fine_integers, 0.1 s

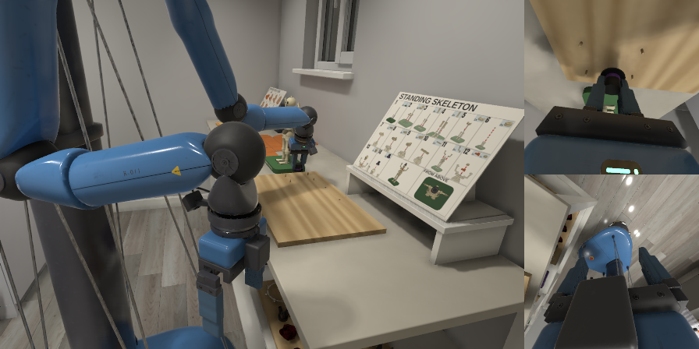R 306 -235 138, -1 0 -100, -38 -92 0, 94. L 391 600 71, -9 33 -94, -96 -28 0, 26. Base. Camera 381 -577 466, -11 93 -35, 99 12 2
30627,-23509,13807,30779,-6146,-95,9400,39134,60037,7091,-23218,17416,4062,2608,0,0,0

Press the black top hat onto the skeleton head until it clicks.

30607,-23486,13820,30778,-6146,-90,9400,36753,63126,9888,-23436,17240,4060,35,-12,15,1
